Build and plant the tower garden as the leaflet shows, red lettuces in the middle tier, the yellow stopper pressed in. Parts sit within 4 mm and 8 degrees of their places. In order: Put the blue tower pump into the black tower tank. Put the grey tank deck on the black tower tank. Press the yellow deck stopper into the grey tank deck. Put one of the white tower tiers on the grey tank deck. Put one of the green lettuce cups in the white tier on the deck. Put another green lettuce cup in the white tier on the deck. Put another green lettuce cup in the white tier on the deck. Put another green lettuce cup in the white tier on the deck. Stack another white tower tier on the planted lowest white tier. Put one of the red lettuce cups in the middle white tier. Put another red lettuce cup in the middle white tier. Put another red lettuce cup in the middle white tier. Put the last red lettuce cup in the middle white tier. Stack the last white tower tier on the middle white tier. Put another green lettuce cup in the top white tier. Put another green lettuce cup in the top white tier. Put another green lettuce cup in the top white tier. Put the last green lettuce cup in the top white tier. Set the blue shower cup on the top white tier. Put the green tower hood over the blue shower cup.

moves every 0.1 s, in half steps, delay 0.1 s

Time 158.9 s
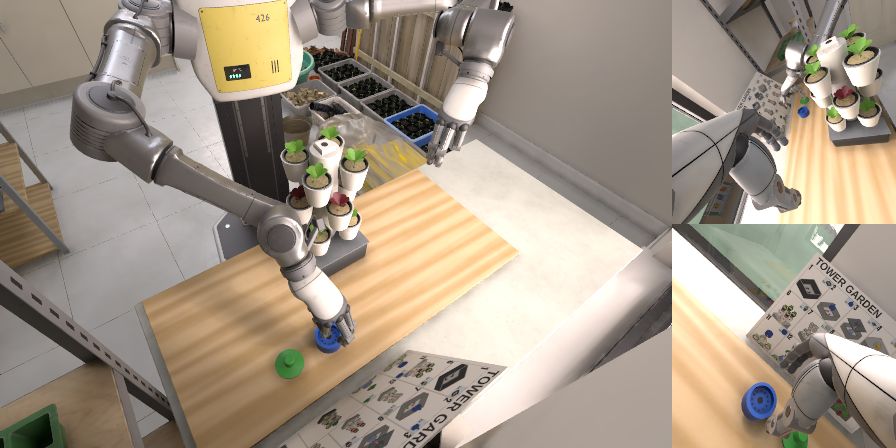C549 R502675330499600501571501429074t511506634i526596636m507596635r489543571e406592380 L560618407500600500542500591068t512491634i525407635m507407635r489456571e591575515

R497548504e513540506
R498522502
hold
hold
hold
hold
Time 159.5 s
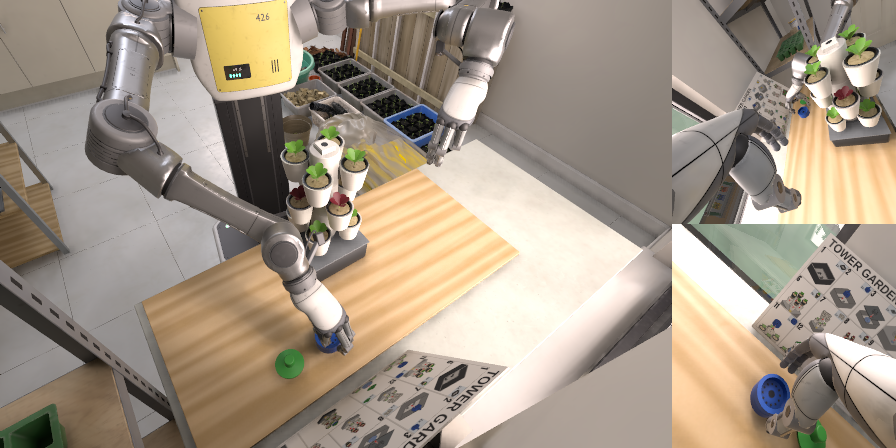C549 R501681330500600500571500429074t511506634i526596636m507596635r489543571e407596381 L560618407500600500542500591068t512491634i525407635m507407635r489456571e591575515

hold
R496498501
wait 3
R498512502t500503500i500498500m500496500
R497528504t501504500i500496500m500495500
R497532504t501504500m500495500
R498526502t501504500i500496500m500495500
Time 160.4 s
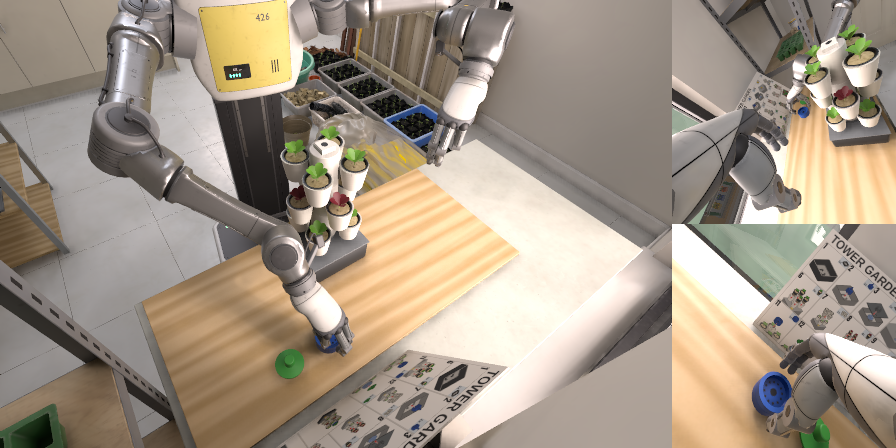C549 R501685330500600500571500429068t512508634i526593636m507592635r489543571e408600381 L560618407500600500542500591068t512491634i525407635m507407635r489456571e591575515

R498512502t501504500i500496500m500495500
Rt501504500i500496500m500495500
Rt501504500i500496500m500495500
Rt501504500i500495500m500495500
Rt500499500i500495500m499500500
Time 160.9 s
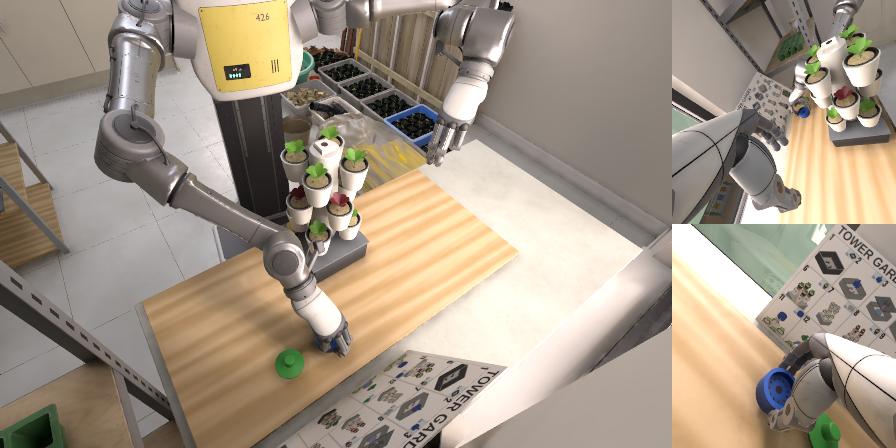C549 R501688330500600500571500429057t512513634i526587636m507586636r489543571e408602381 L560618407500600500542500591068t512491634i525407635m507407635r489456571e591575515

Ri500495500
Rt500503500i500499500m500498500
Rt501510499i499498499m500495499r500501499
Rt501515499i499497499m500493499r500500497
R498496502t501513499i499495500
R498484502t501513499i500493500m500493499r500500497
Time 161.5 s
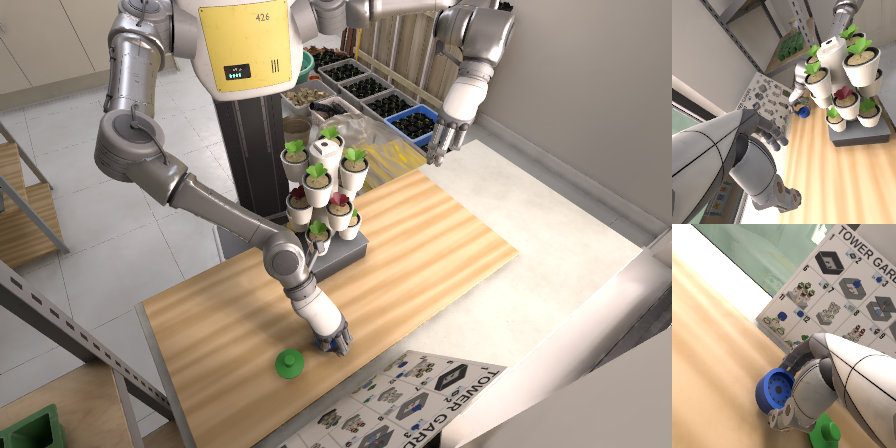C549 R501688330500600500571500429055t513514634i525585635m506585635r489544570e408602381 L560618407500600500542500591068t512491634i525407635m507407635r489456571e591575515

R498468502t501512499r500500497
R496444501t501512499r500500497
R496422501t501512499r500500497e495446493
R497404504t501512499i499494499r500501497e493434495
R498396502t501512499r500501497e494426497
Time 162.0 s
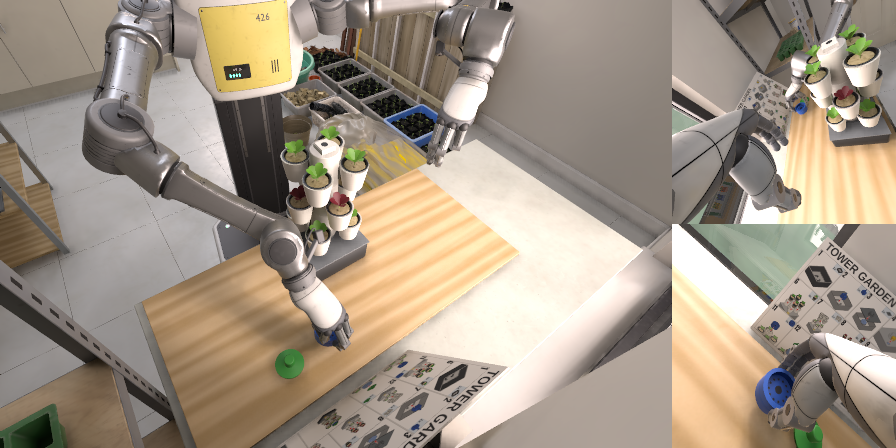C549 R501675330500600500571500429054t513514634i526585636m507584636r489544564e405590380 L560618407500600500542500591068t512491634i525407635m507407635r489456571e591574515

R498392502t501512499r500501497e496430499
R497394504t501512499r500501498e495432503
R497392506t501512498e497432506
R496392510t501513498r500502499e497434508
R497392516t501513498e494438509
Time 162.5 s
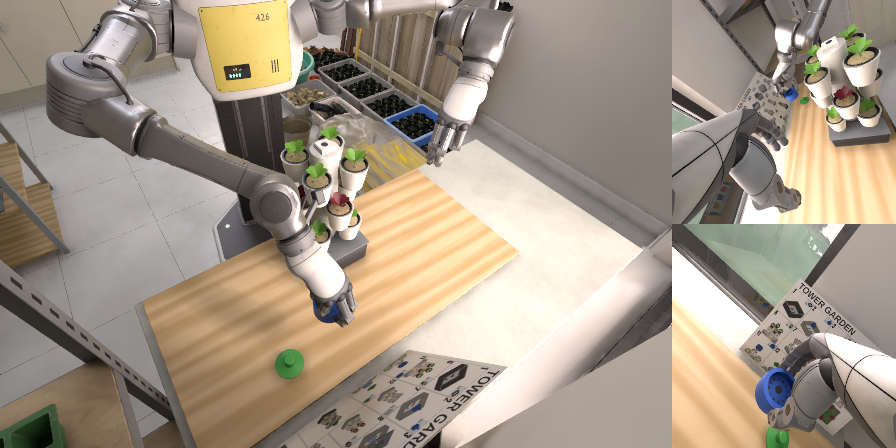C549 R501649331500600500571500429054t513514634i526585636m507584636r489545561e402574380 L560619407500600500542500591068t512491634i525407635m507407635r489456571e591575515

R496396524t501512499e492442511
R494400535t500512499e490442512
R493404543t500512499e489442514
R493408554t500513499
R494412562500502500500t500513499
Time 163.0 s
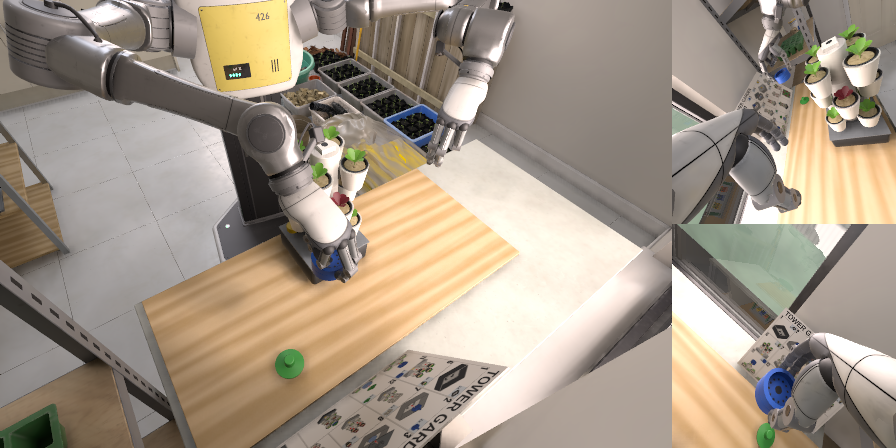C549 R501621338500600500571500429054t513514634i526585635m507584636r489547560e397556383 L560618407500600500542500591068t512491634i525407635m507407635r489456571e591575515

R494422572t500513499m500494498
R493432580t500513499e488450520
R491442588t500513499e490450523
R492450596t500513499
R491462600t500513499
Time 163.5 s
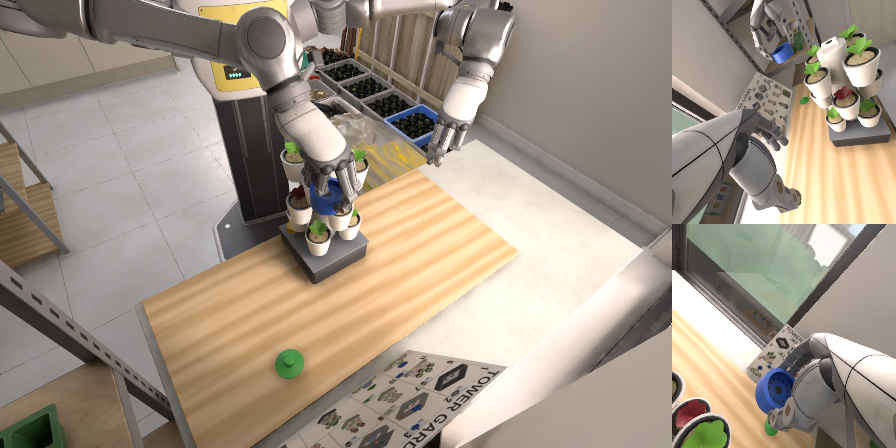C549 R499600361500600499570499429054t513514634i526585635m507584635r489547560e391539390 L560618407500600500542500591068t512491634i525407635m507407635r489456571e591575515

R491470602t500513499
R490482604t500513499
R491492600t500513499e507472517
R492500584t500513499
R493508564t500513499
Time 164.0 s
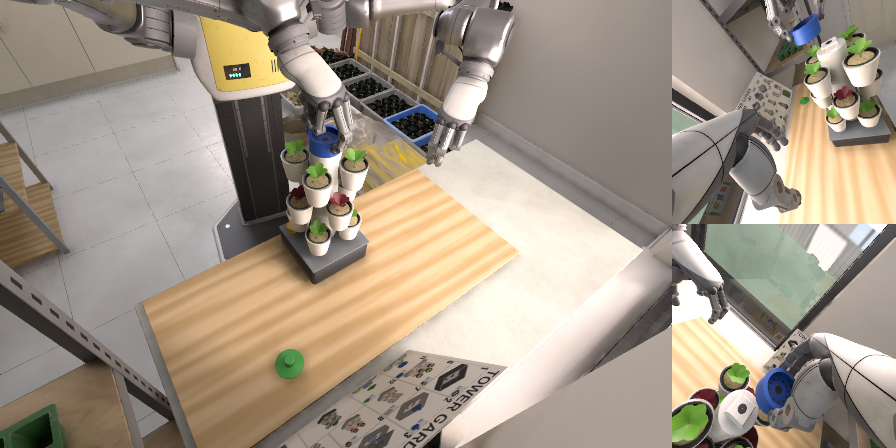C549 R498594385500600499570499429054t513514634i526585635m507584635r489547560e390533394 L560618407500600500542500591068t512491634i525407635m507407635r489456571e591575515

R496518538t500513499
R497522516502500500500t500513499
R497516504t500513499
Rt500513499
Rt500513499
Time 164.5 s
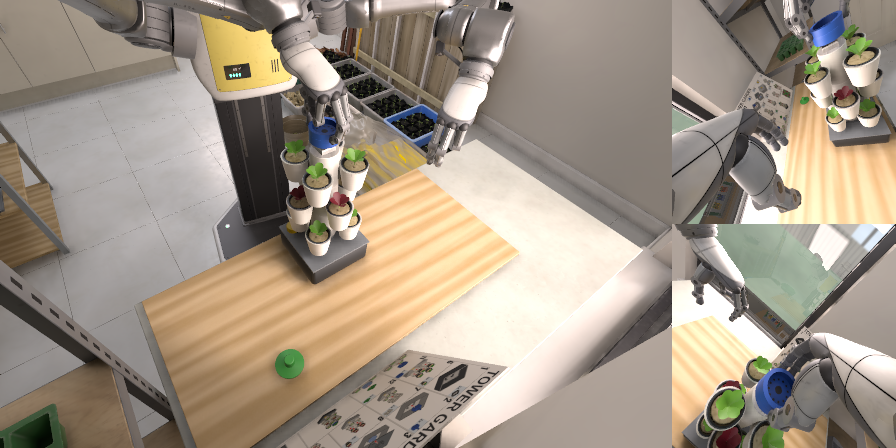C549 R497599394500600500570500428054t513514634i526585635m507584635r489547560e391532394 L560619407500600500542500591068t512491634i525407635m507407635r489456571e591575515

Rt500513499
Rt500513498
R496500497502502500500t500513498m500494499
R497502493504502499500t500513498
R497506495t500512499
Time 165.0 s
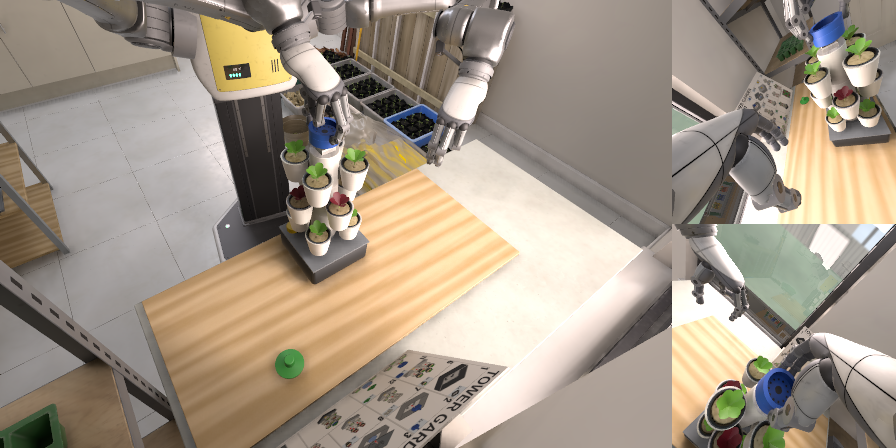C549 R497599394500600501569501428054t513514634i526585635m507584635r489547560e391533394 L560618407500600500542500591068t512491634i525407635m507407635r489456571e591575515

R496508499t500512499
R496508501t500513499
R498508502t500513499
R498510502t500513499
R496510501t500513499
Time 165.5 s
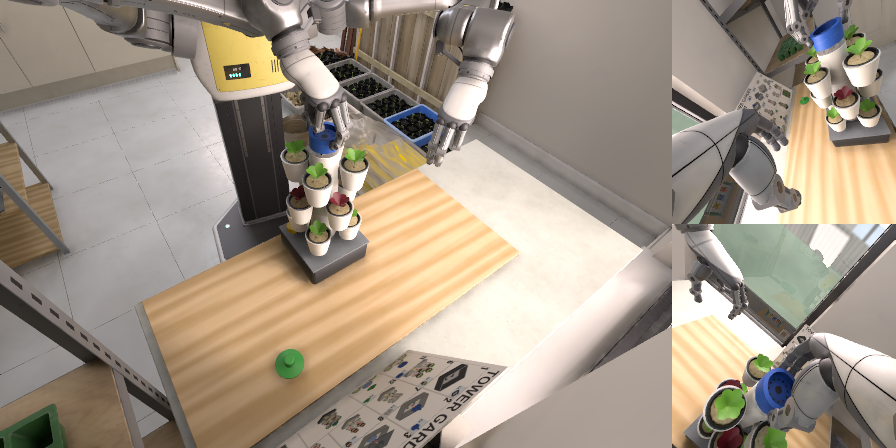C549 R497601393500600502569501428054t513514634i526585635m507584635r489547560e392535393 L560618407500600500542500591068t512491634i525407635m507407635r489456571e591575515

R494510501t500513499
R496508501t500513499
R496504501t500513499
Rt500513499
Rt500513499
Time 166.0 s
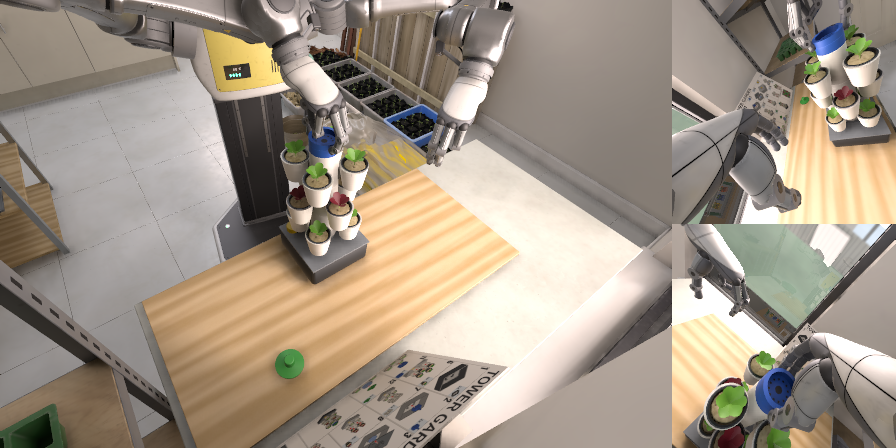C549 R497603393501600502569501428054t513514634i526585635m507584635r489547560e391536392 L560618407500600500542500591068t512491634i525407635m507407635r489456571e591575515

Rt500512499
Rt500509499i500496499m500495499
R498500500t500503500i500498500m500498500
R498498500t500499500i500501500m500501500
hold
R496494501i500501500m500501500
R496482501t500499500i500501500m500501500
R498470502t500497500i500503500m500503500e500482510
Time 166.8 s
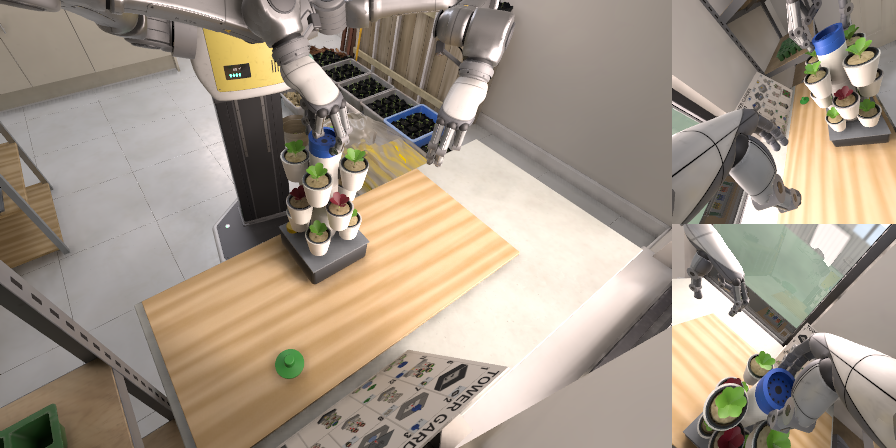C549 R497603393500600502569501428057t512512634i526586635m507586635r489547560e391535392 L560618407500600500542500591068t512491634i525407635m507407635r489456571e591575515

R498462502t499495500i500506500m500507500r500499503
R496460499t500497500m500506500r500499506
R491474480t500499500r500499506
R487492455500502500500t500501500r500499506
R482512428r500498505
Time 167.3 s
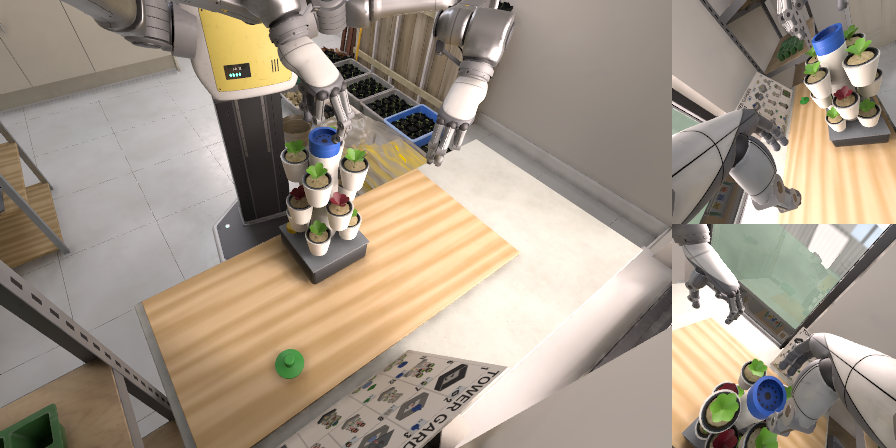C549 R496595391500600502569501428067t512509634i526592635m507592635r489546565e389531394 L560618408500600500542500591068t512491634i525407635m507407635r489456571e591575515

R479522411500502500500r500498504
R478532405498504500500e485534481
R476538403498506500500e489534482
R478542405e491540480
R477548407498504500500
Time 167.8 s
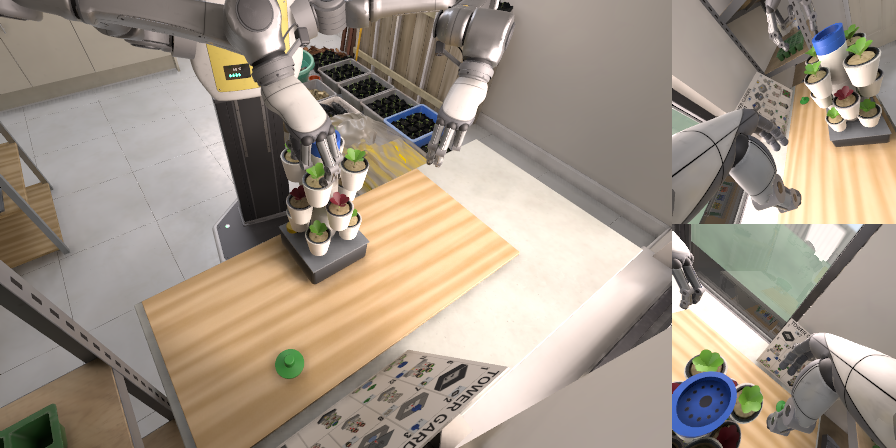C549 R492602368500600502567502426067t512509634i526592635m507592635r489543571e384539390 L560618407500600500542500591068t512491634i525407635m507407635r489456571e591575515

R479554411498506500500
R478560413
R480564417498504500500
R481568422498506500500e511550482
R482574428e515552482
